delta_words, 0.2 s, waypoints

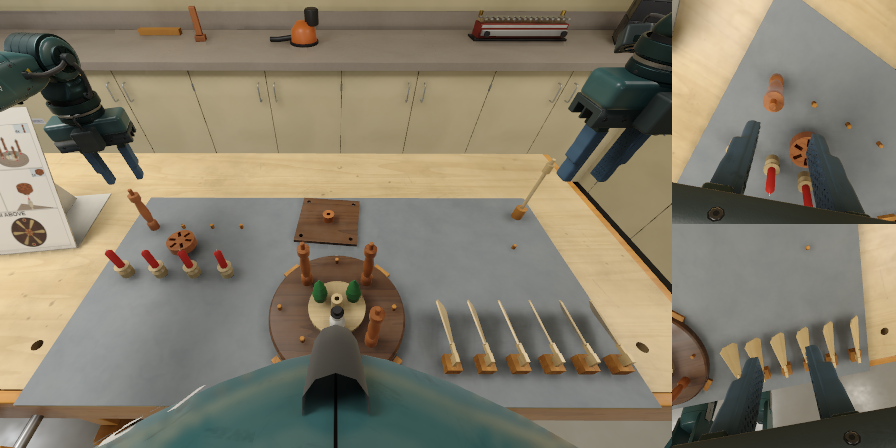R 333 230 312, 0 100 0, 100 0 -1, 36. L -421 348 458, 1 100 0, 95 -1 32, 40. Base. Head 0 47. Camera 521, 0 73 68, 100 0 0

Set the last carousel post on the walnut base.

R right 0 L left 15 down 13 away 8 tipaway 1 ccw 1 tipleft 1
